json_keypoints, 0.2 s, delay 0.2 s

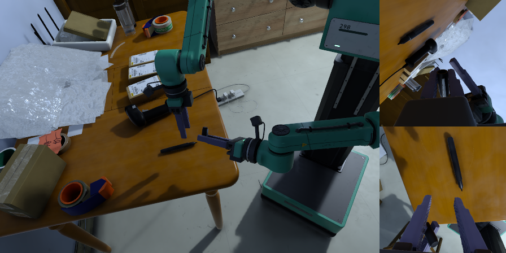R 452 -383 122, 17 13 -98, -88 -42 -21, 38. L 447 -316 118, 13 -98 -15, 75 0 66, 17. Camera 769 -8 729, -43 -47 -77, -58 80 -17
{"right": {"points": [431.7, -398.6, 239.5, 477.7, -370.6, 128.3, 426.5, -395.3, 116.1]}, "left": {"points": [432.1, -198.5, 136.0, 461.0, -316.3, 130.7, 433.3, -316.2, 106.3]}}

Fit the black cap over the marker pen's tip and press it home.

{"right": {"points": [453.5, -418.0, 203.8, 482.4, -394.1, 86.2, 438.6, -432.1, 82.1]}, "left": {"points": [426.0, -205.2, 141.8, 445.6, -323.5, 130.4, 432.5, -322.5, 115.0]}}
